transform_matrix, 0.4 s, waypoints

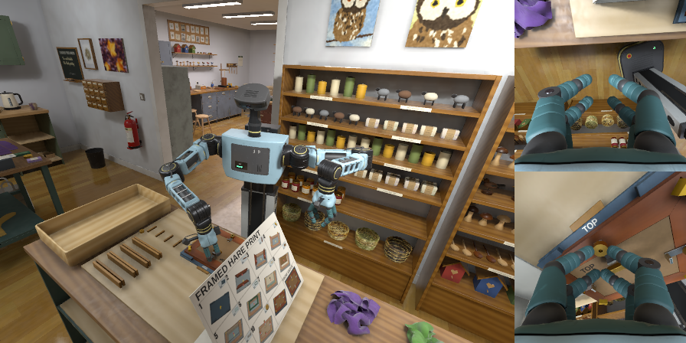R 493 -23 64, -13 15 -98, -77 -64 0, 16, tips 19 -15 131, 19 17 131, -19 7 128, -19 -7 128. L 320 372 212, 0 0 -100, -32 -95 0, 21, tips 18 19 131, 19 -19 131, -19 -19 131, -19 19 131. Base. Camera 1159 336 787, -87 -25 -42, -29 96 4
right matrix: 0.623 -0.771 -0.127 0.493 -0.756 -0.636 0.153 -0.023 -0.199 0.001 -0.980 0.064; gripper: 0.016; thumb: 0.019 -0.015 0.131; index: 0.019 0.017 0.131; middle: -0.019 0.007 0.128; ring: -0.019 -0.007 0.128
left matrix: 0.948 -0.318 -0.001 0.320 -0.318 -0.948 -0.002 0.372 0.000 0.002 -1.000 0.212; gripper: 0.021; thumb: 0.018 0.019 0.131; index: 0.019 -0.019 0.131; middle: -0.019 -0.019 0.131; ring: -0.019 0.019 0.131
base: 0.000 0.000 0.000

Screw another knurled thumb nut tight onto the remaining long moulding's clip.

right matrix: -0.402 -0.912 0.086 0.511 -0.891 0.411 0.191 -0.020 -0.210 0.000 -0.978 0.064; gripper: 0.000; thumb: 0.019 -0.008 0.128; index: 0.019 0.005 0.127; middle: -0.019 0.005 0.127; ring: -0.019 -0.006 0.127
left matrix: 0.948 -0.317 -0.001 0.320 -0.317 -0.948 0.000 0.372 -0.001 0.001 -1.000 0.212
